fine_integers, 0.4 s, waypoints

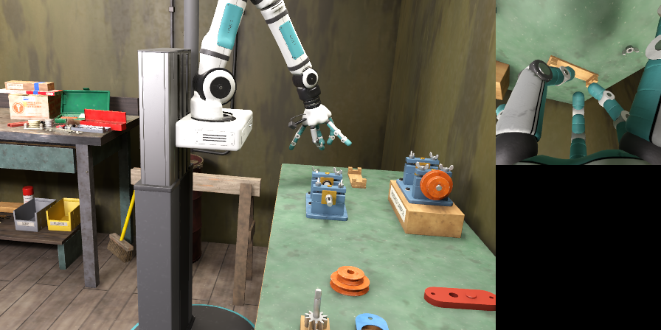R 428 200 150, 33 16 -93, 34 90 28, 28, tips 0 -21 146, 112 -36 130, 13 18 147, -13 18 146, -108 -35 134. Base. Camera 340 -1459 528, -11 96 -28, 99 12 4
42818,19967,14950,5659,27669,3293,2761,0,-2129,14612,11228,-3627,12952,1304,1797,14667,-1274,1784,14643,-10802,-3504,13355,0,0,0

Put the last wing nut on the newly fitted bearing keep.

41165,33296,5581,11069,29348,6,2746,0,-2081,14610,11280,-3654,12947,1309,1820,14671,-1246,1753,14608,-11247,-3652,12908,-4,-1,1
